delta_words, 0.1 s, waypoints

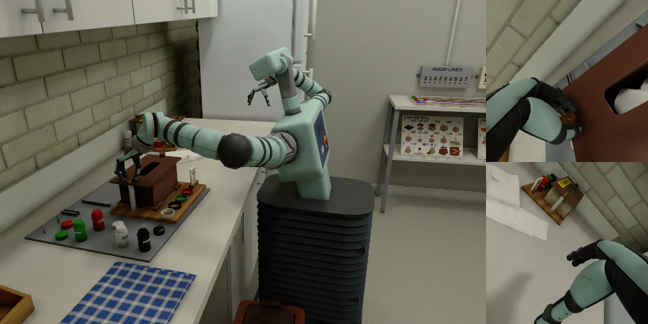R 75 447 1845, 0 100 0, -95 0 30, 81, tips 13 -10 103, 18 89 104, 3 90 105. L -359 500 1090, 2 100 -1, 100 -2 -3, 13, tips 13 -28 104, 21 -52 105, 6 -56 104. Base. Camera 640, 0 38 93, 100 1 0

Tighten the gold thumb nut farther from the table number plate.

R left 1 away 1 tipaway 0t500500500 L left 3 up 1 near 1 tipaway 1 cw 27 tipleft 1 close 13t501485494i498509497m499507498 B500500500
